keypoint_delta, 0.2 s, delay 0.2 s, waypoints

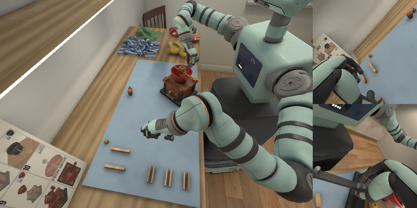R 175 463 682, -1 100 -1, 41 0 -91, 11, tips 14 28 104, 20 51 105, 4 52 104. L 5 440 237, 0 100 1, 99 0 -17, 26, tips 13 -13 91, 13 -67 91, 5 -37 62. Camera 594, 0 76 66, 100 0 0

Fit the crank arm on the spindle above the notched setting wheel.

R485455476513500490487500506t502524490i498488496m500490495 L499500499496499501505499499t500500500i500500500m500500500
